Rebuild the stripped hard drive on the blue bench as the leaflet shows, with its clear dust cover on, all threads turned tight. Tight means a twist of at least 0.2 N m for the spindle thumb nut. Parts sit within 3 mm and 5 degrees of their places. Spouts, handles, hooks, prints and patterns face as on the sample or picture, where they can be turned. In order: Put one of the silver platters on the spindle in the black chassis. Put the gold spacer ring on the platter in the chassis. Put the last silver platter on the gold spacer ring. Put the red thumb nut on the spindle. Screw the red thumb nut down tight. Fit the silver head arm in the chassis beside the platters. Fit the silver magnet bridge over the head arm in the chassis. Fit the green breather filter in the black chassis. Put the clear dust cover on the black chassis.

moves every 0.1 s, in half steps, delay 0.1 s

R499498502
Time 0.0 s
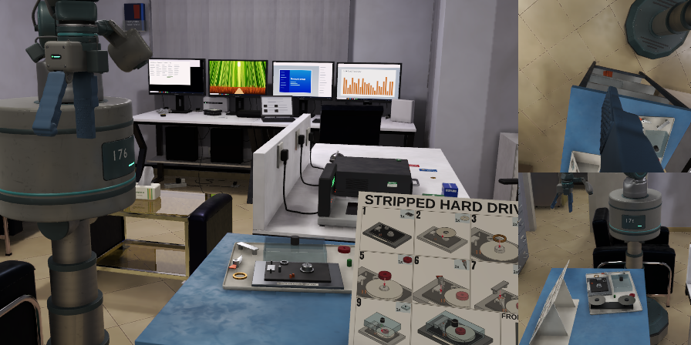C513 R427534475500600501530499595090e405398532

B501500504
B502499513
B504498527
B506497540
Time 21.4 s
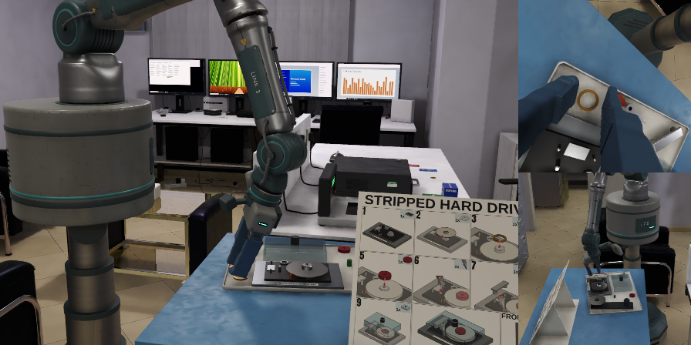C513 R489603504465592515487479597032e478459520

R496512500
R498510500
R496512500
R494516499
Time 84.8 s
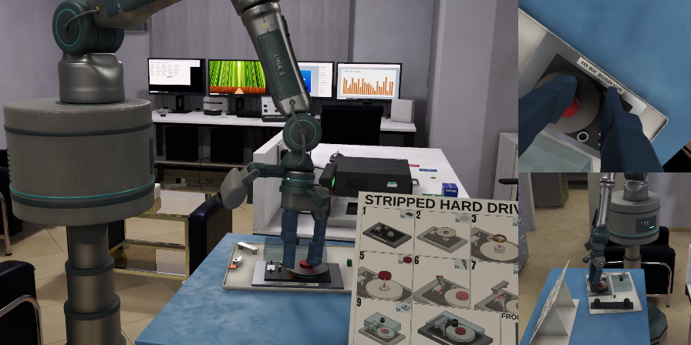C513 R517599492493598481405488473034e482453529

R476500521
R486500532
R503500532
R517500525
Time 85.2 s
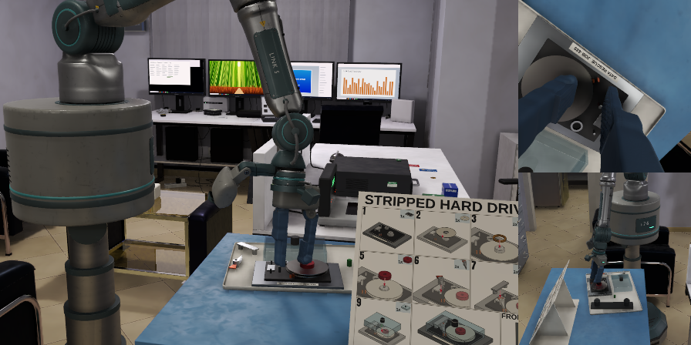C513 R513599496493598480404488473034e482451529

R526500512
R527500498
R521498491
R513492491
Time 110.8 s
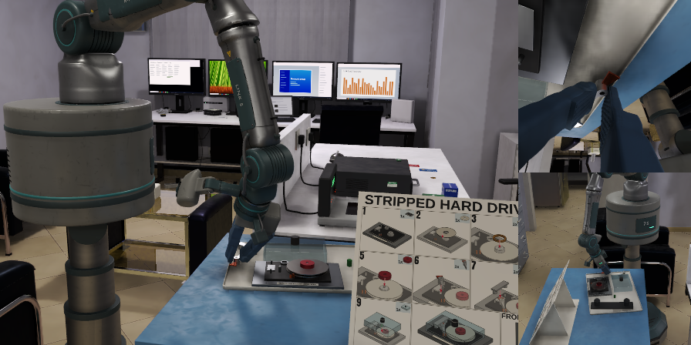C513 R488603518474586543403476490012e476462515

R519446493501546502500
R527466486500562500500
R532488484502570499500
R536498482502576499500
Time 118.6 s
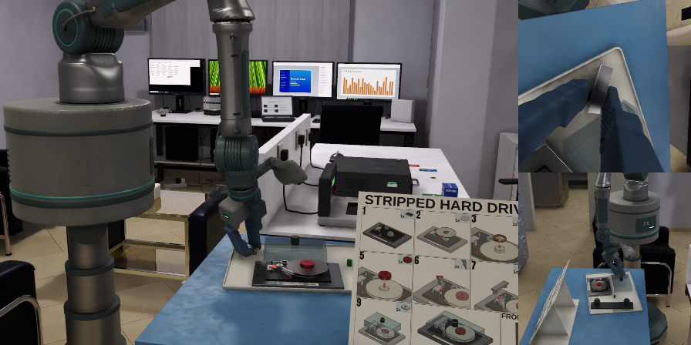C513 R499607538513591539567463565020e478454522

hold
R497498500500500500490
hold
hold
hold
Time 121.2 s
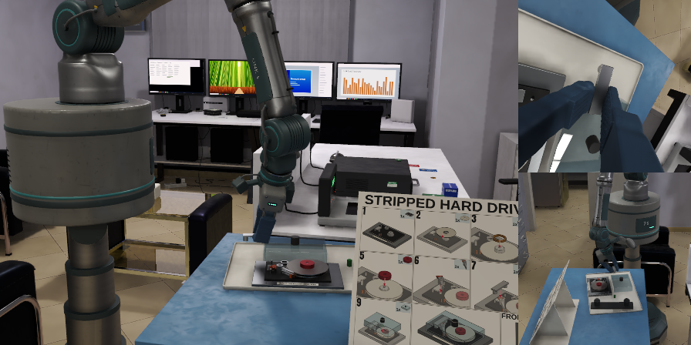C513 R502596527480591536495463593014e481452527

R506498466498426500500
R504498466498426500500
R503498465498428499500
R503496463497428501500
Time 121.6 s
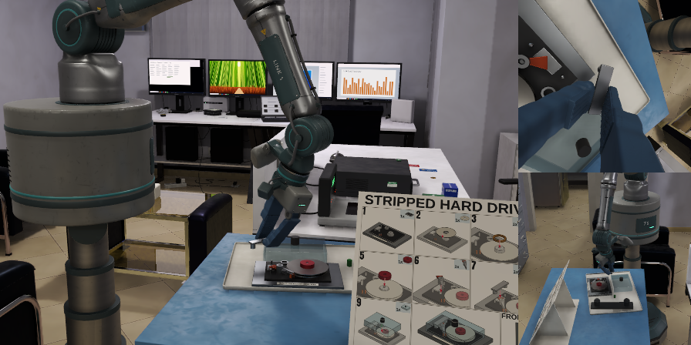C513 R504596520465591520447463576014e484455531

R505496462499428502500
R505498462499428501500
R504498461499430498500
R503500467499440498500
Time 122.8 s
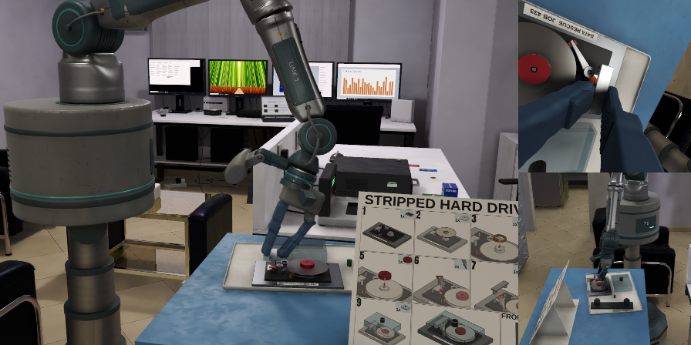C513 R506598505463591484407463506014e488457536

R492502502501502504500
R492502502
R496502501
R496504501
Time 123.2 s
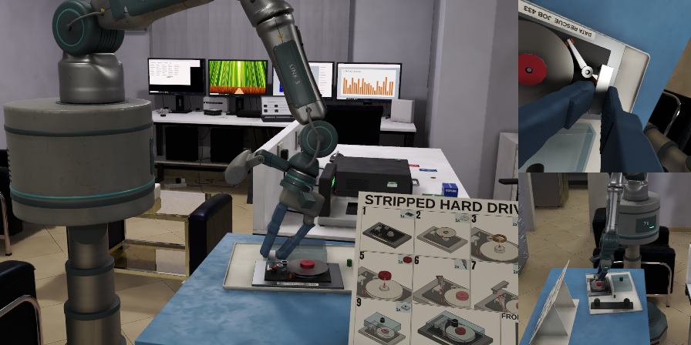C513 R505599505461591485408461507014e488458536

R498504500
R498504500
R498504502
hold
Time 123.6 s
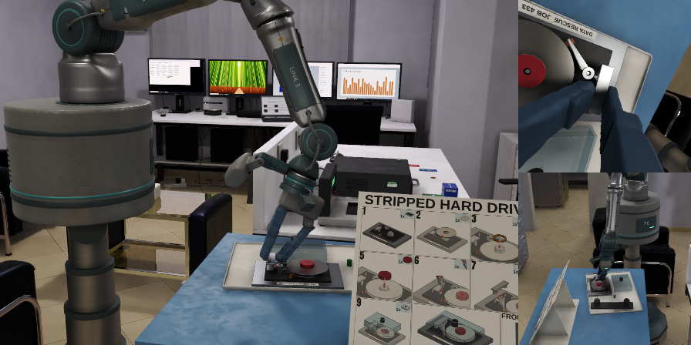C513 R505601505461591485408461507014e488460536

hold
R498496500
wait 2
R498500500
R498504500
hold
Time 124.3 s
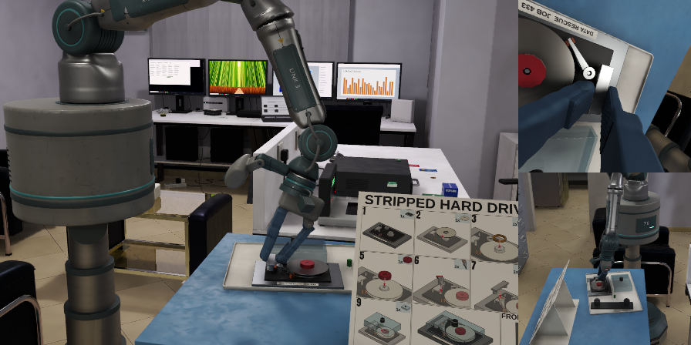C513 R505601505461591485408461507014e489460536

hold
hold
hold
R498498500498500500510
R498498500498500500506
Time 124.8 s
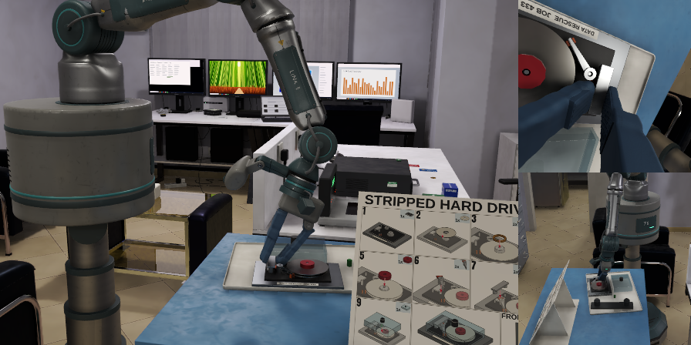C513 R505602505461591485408461507014e489461536

hold
hold
R498500500
R496498501500500500500
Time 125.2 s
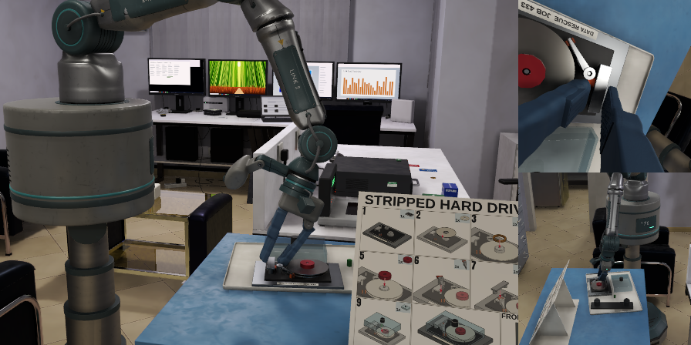C513 R505602505461591484408461507019e489461536

R496492501
R496480501
R496470503
R497476503
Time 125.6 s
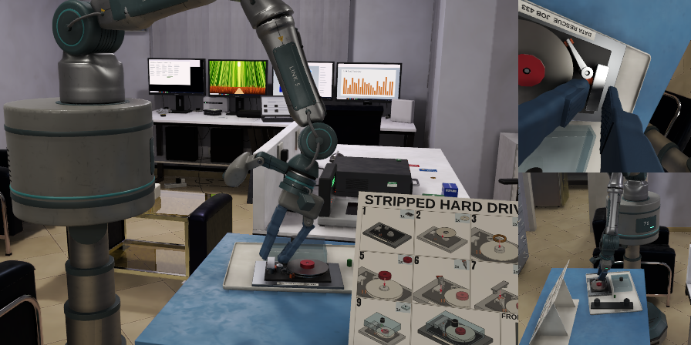C513 R505599505461591484408461507020e488459536

hold
hold
hold
R509488504503508495504
R522480510508520490500
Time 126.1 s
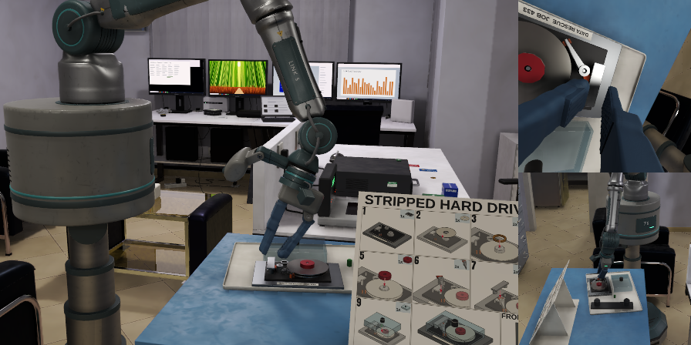C513 R505598505461591484408461507020e488457536

R542484515516536482500
R560494521522550475500
R570500524527556474500
R573500526529560472500
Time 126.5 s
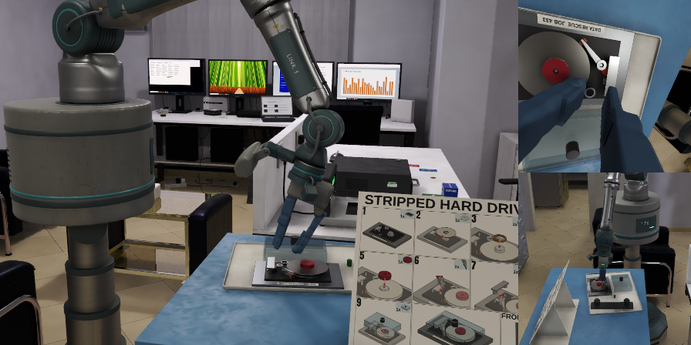C513 R514595508470595502408471526024e486456533

R576500528530560471500
R578498525531560471500
R576498526533560471500
R578498524532560470500
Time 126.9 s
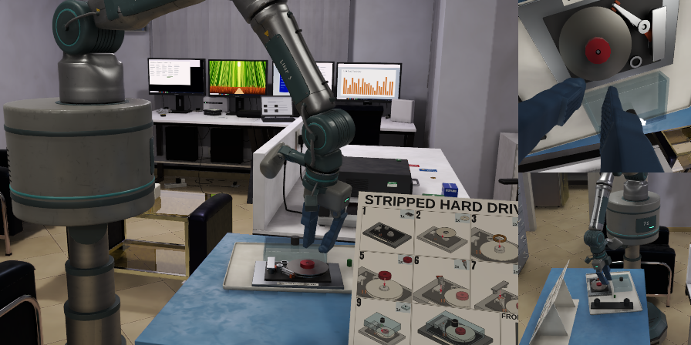C513 R531596514497595530422478559024e483460526

R576506523532558471500
R572516522531554473500
R556518516526542479500
R535516509517528484500
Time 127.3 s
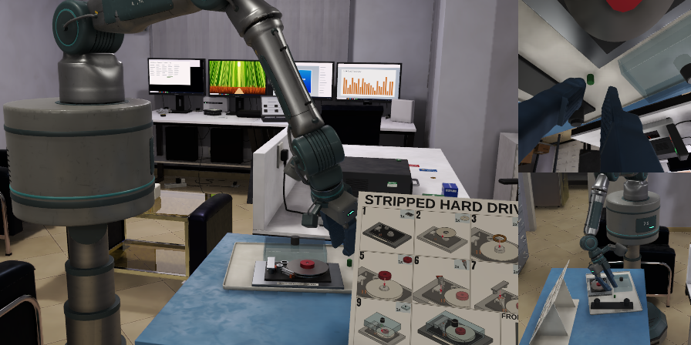C513 R548597519530584545448475582024e482467521

R516508506508514490500
hold
hold
hold
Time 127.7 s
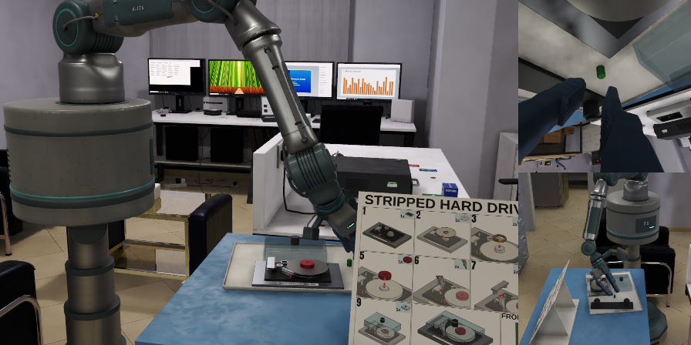C513 R553600520542578547457472586024e482471520

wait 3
R496498502
hold
R496496502
hold
hold
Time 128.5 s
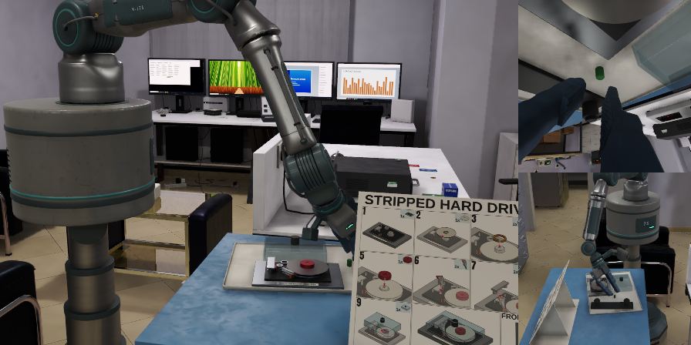C513 R553600520542578547457472586024e482471520

R501500506500500500491
R503504508
R503508506
R500510502
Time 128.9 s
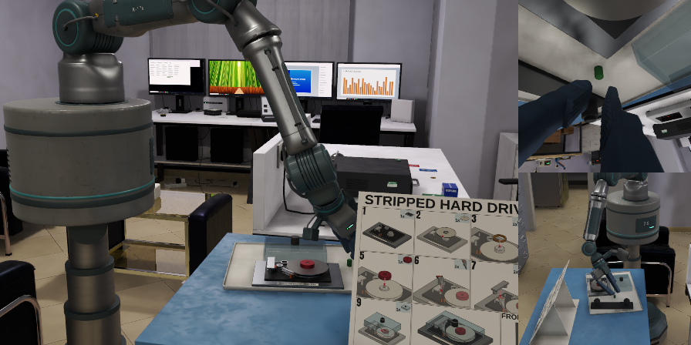C513 R553601521542578547457471586015e482472521

R498512502
R498512502
R498512502
R496508500
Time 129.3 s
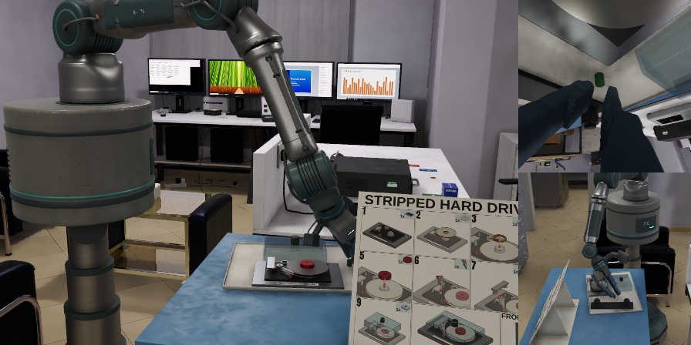C513 R553604521542578547457472586015e483475521

R498504500
R500502498
hold
hold
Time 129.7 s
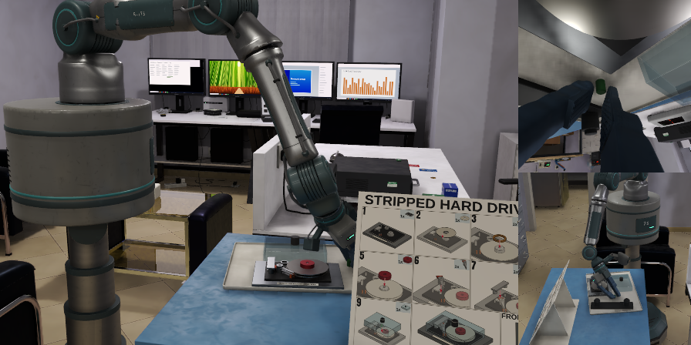C513 R554606521542578547457471586015e483477520

hold
R498496500500500500492
hold
hold
R496498502
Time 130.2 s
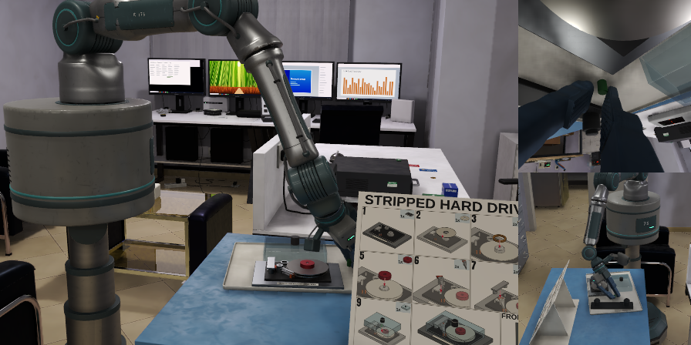C513 R554606520542578547457471586014e483477520

hold
hold
R496498502500500500497
hold
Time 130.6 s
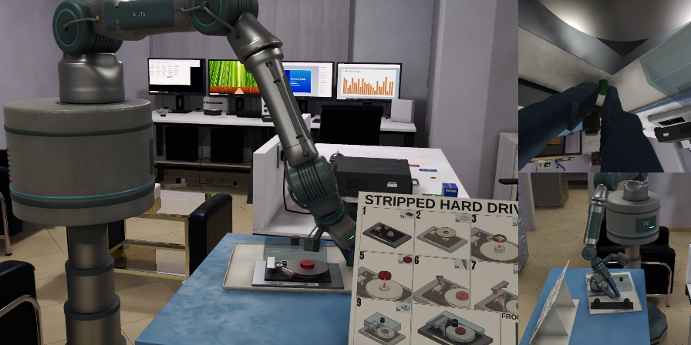C513 R554606520542578547457472586009e483477520

hold
R496478500
R490458499500504500500
R471440491500518498500
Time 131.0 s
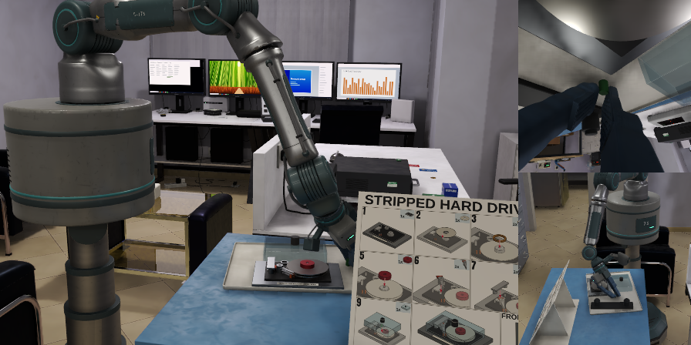C513 R553605520542578547457471586009e483476520

R444438485502532500500
R419454477502546500500
R403480475502556500500
R395498475500560500500
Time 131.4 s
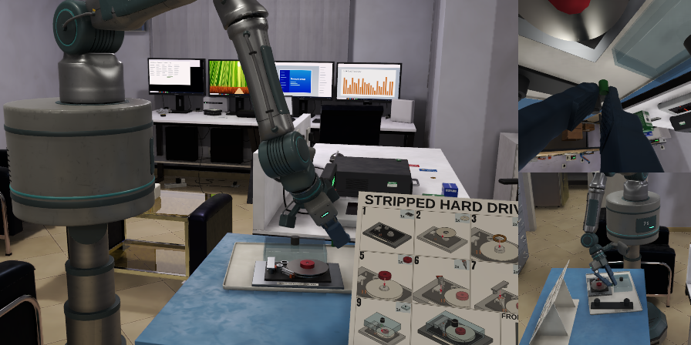C513 R543594517552577536477471593009e477458518

R399504473501558502500
R418512477501546502500
R443522484500530500500
R470524492500516500500
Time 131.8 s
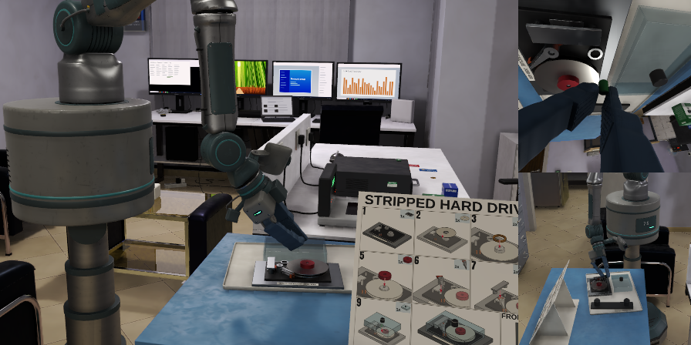C513 R522595511562577513516471594009e470452513

R490518499
R500508500
hold
hold
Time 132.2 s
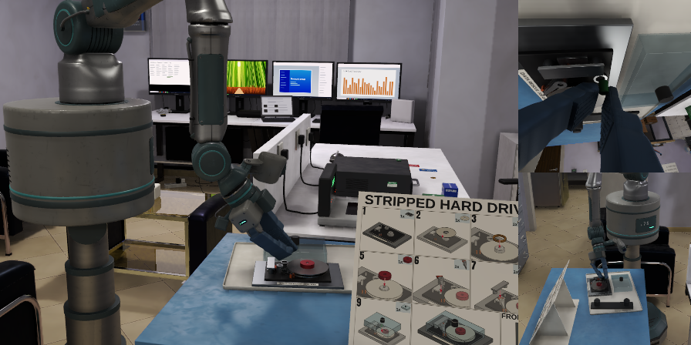C513 R519599510563577509523471593009e470455512

hold
R501500501477500498500
R504502498460500499500
R503502500470500501500
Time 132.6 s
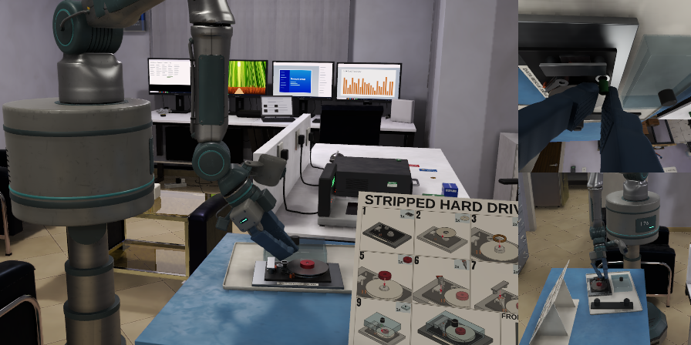C513 R519599510563578501523480595009e472455513

hold
hold
hold
hold
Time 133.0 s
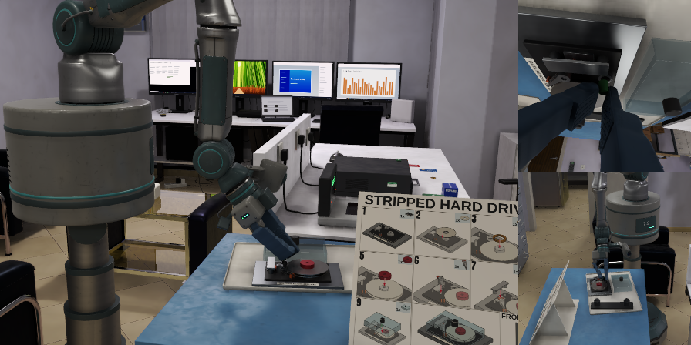C513 R520600509563578494523489597009e475455517

hold
R498496504500484504500
R497496506501468511500
R494496505502464513500
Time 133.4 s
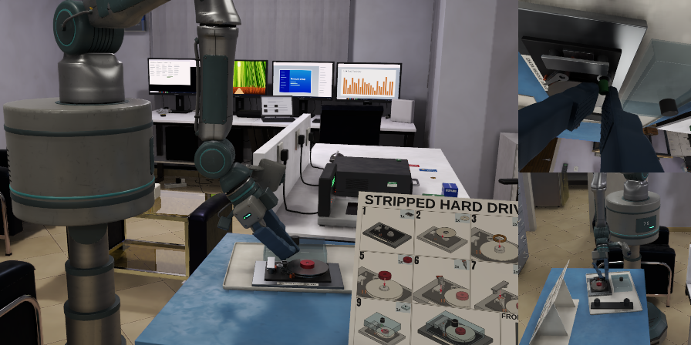C513 R520600510561579499516489598009e474455516

R495498504502470512500
R497498503502482508500
hold
hold
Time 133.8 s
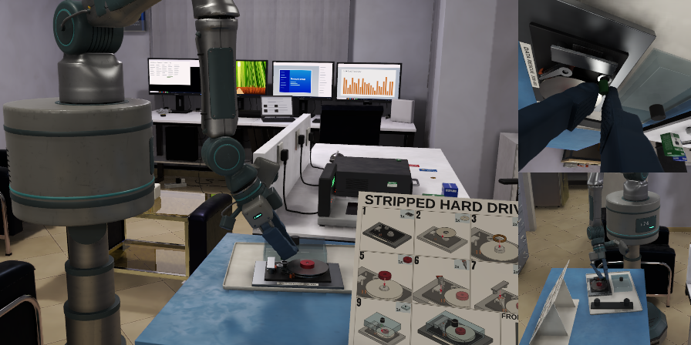C513 R519600511554583511498488599009e472453514

hold
R496498501
R496500501498500502500
R498504500495500507500
R498506502492500512500
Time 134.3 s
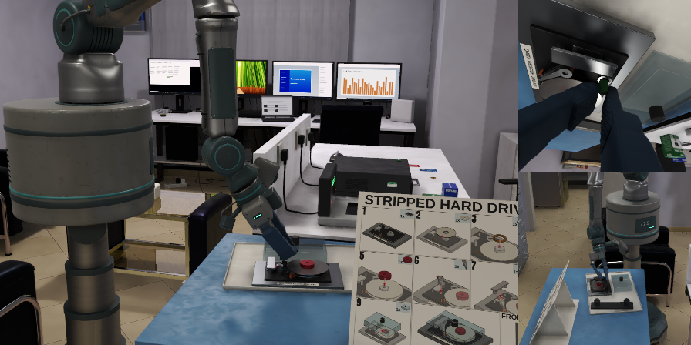C513 R519600511553584511498488599009e472453514

R499504504493500507500
R498502502496500503500
R496502500
hold
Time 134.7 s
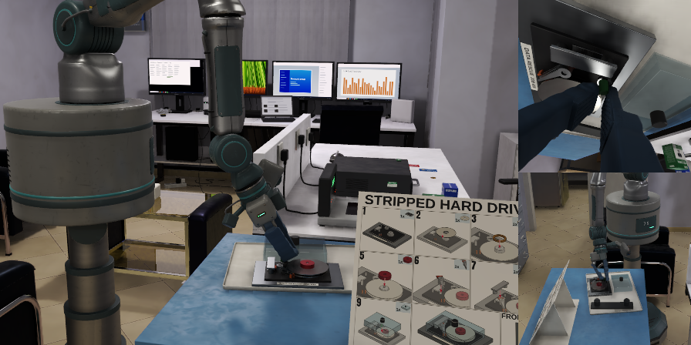C513 R519601511549587507499492600009e474453517

hold
R498500502
R500500504
hold
R501500506504500496500
R500500504509500489500
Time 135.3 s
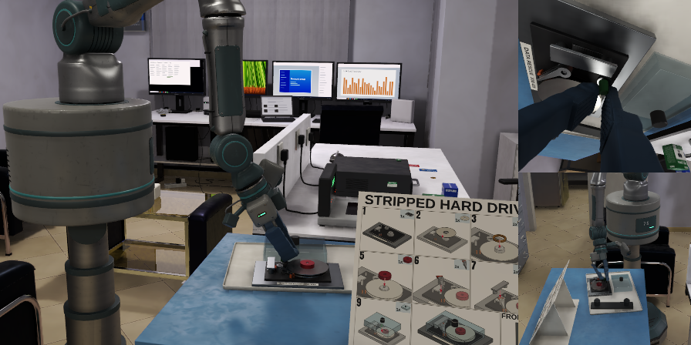C513 R520601511549587507499492600009e474453517

R496500501516500484500
R494498499517500481500
R494498500516500481500
hold
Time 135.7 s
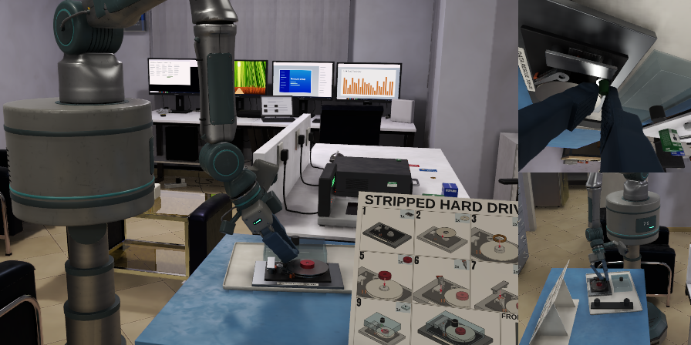C513 R520601511558580515498483599009e471456512

R496502502503500497500
R499504503
hold
hold
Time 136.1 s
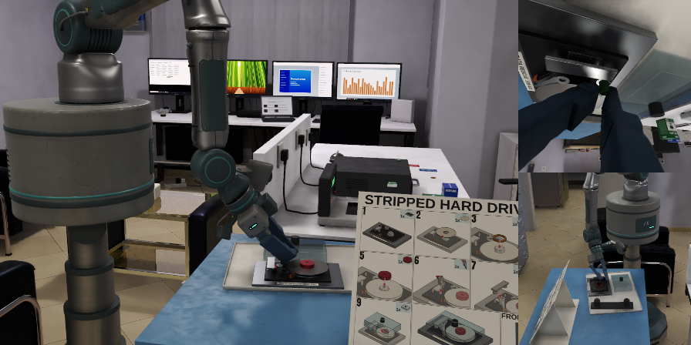C513 R520601511562577518497479598009e469458509

R496500502
R496496502
R496492502
R496488502
hold
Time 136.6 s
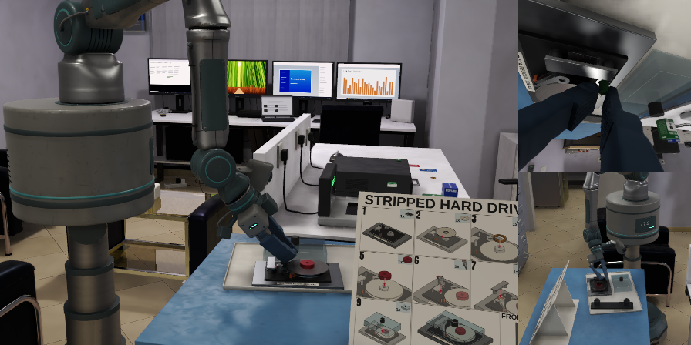C513 R519601511561577518497479598009e469458509

R498494501
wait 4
R498496501
hold
hold
R498498501
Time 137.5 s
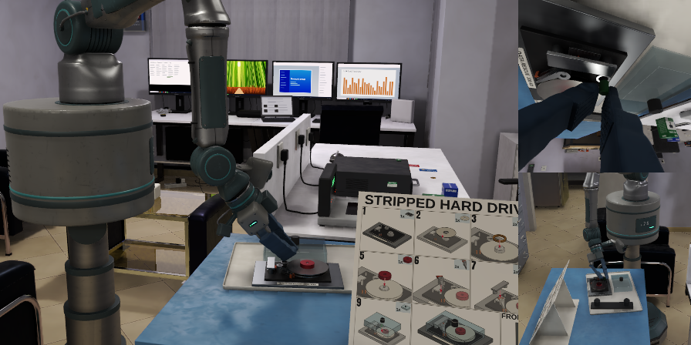C513 R519600511562577518497479598009e469457509

hold
R498498501498500501500
R497500499486500507500
R497502499474500515500
R499504503474500516500
R498504502483500514500
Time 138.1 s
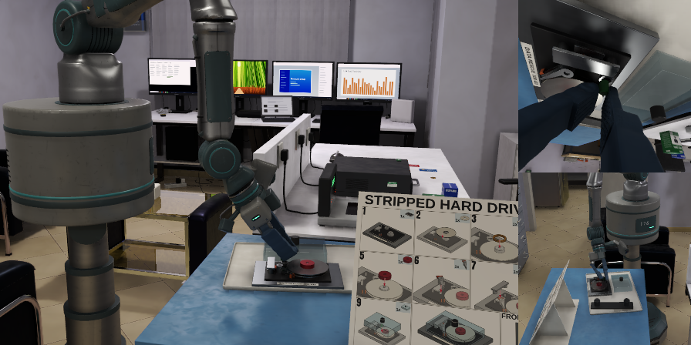C513 R519600511556582509498491600009e471454513

R498504500493500509500
R496504500
hold
hold
R498500502498500502500
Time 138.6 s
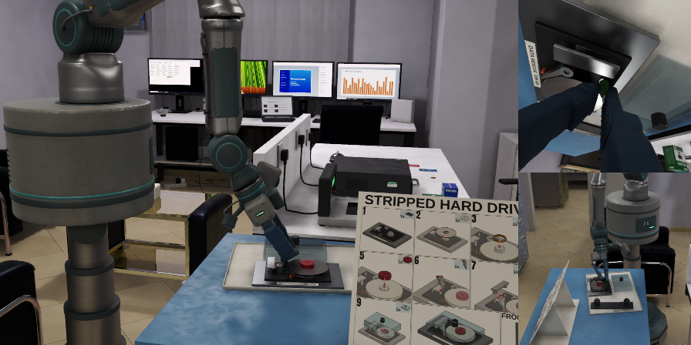C513 R519601510552585504498496600009e474453517

R500500502
R502500504500498498500
R502502504504500496500
R500502502510500490500
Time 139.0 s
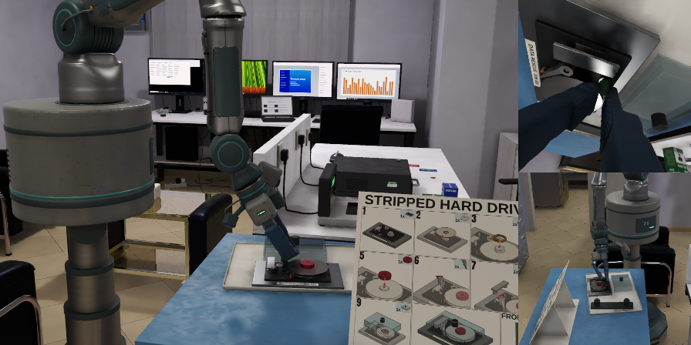C513 R520601511552586504497497600009e474453517

R498502500515500481500
R496500498517500481500
R494498499516500483500
R494500500510500489500
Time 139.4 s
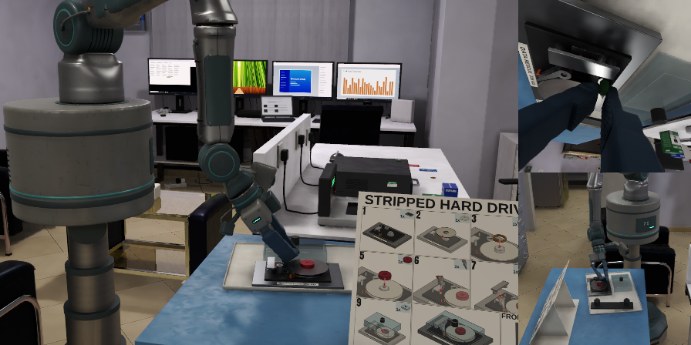C513 R520601511560579512497488599009e471457512

R496504501
hold
hold
R496500501
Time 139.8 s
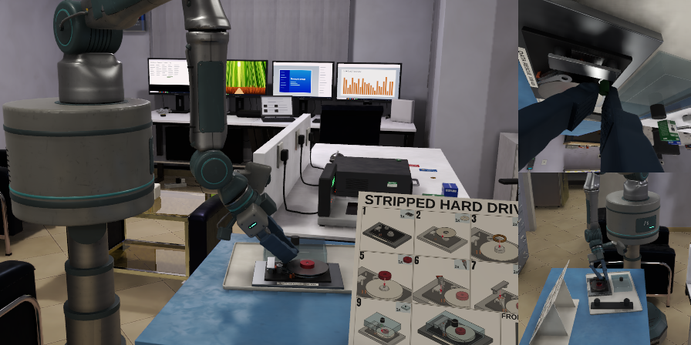C513 R520601510564576515496484599009e470459509

R496496501
R496492501
R496488501
hold
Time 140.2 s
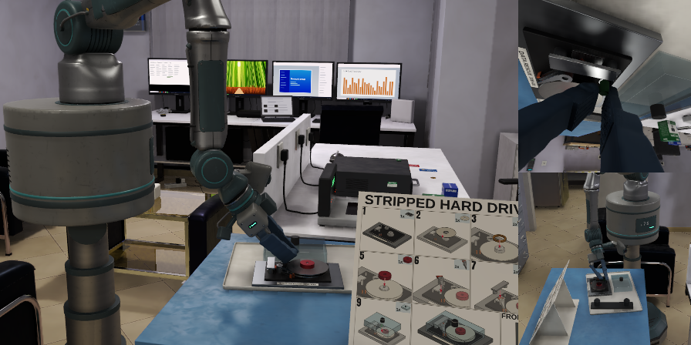C513 R520601510563576515496484599009e469458510

hold
hold
R498498501488500509500
R497500503478500520500
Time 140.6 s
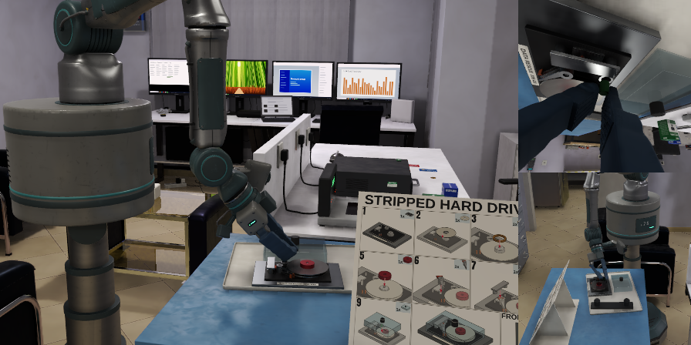C513 R520600510563576515496484599009e469457510

R497502505479498521500
R498504502486498516500
R498504498495500510500
R498504500
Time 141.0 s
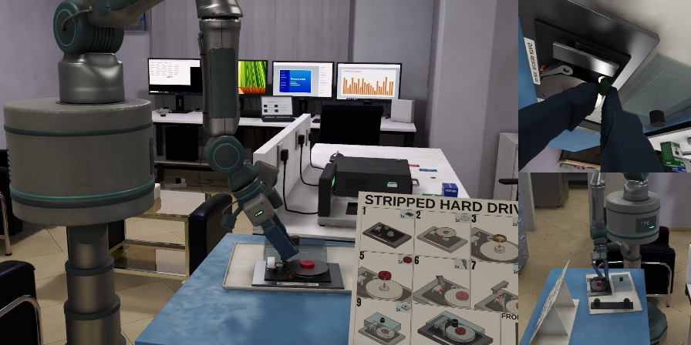C513 R520601511553585505496497600009e474453517

hold
hold
hold
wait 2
R498498504500494500500
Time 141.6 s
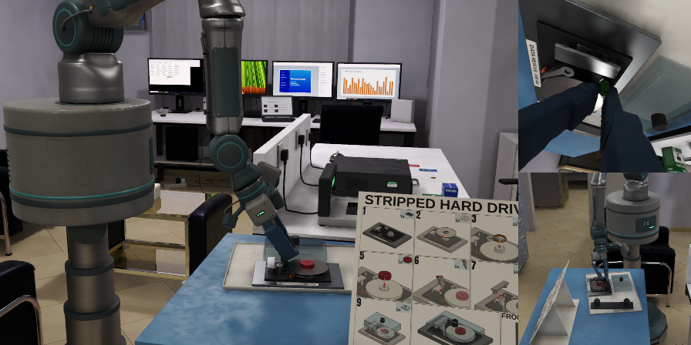C513 R519601510551586504497497600009e474453517

R498492504500488500500
R502472506500482498500
R512456512500478498500
R536458525502482496500
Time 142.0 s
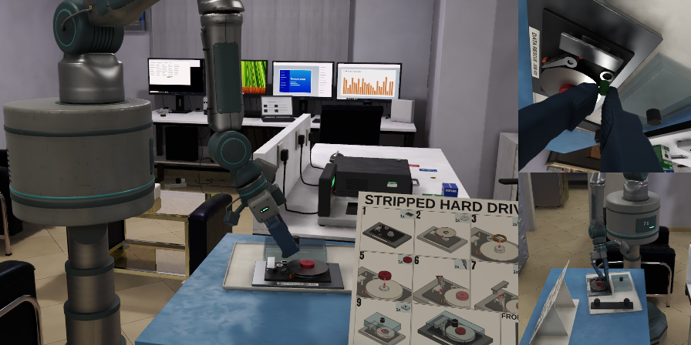C513 R520598511551586509487497599009e473451517

R566472538505490494500
R588486550505492493500
R598494555505492491500
R600508555507490491500
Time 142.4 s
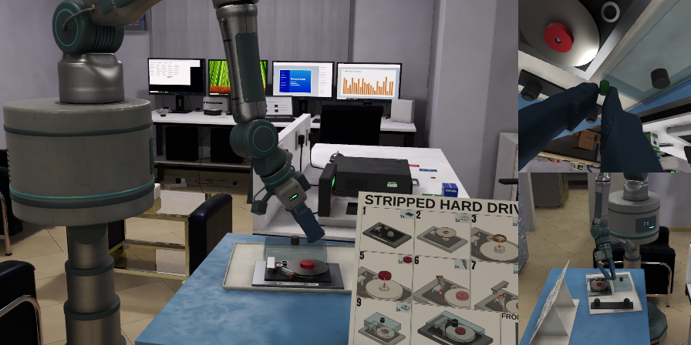C513 R536593520553583516478495597009e477449524

R596522553507490491500
R583536546505492493500
R564546538505494493500
R534540522
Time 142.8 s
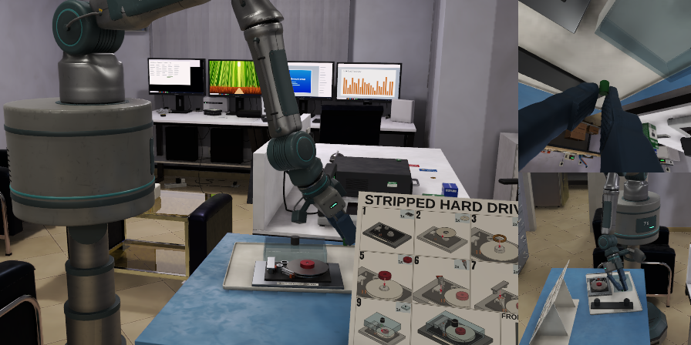C513 R555600530555580524471492595009e486459531

R509526507
R498510500
hold
hold
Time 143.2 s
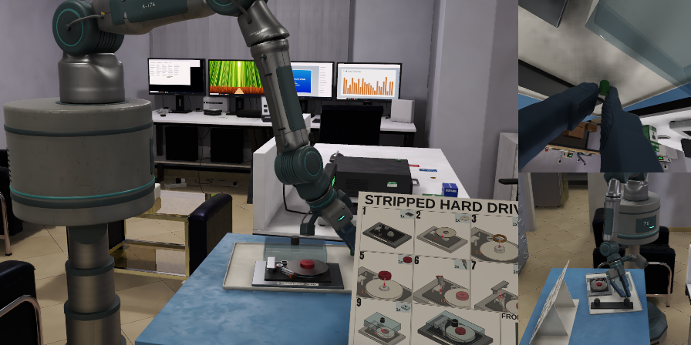C513 R558605532557579525470491595009e489467533

hold
R498500502
R498504502
R498506502
R498504502
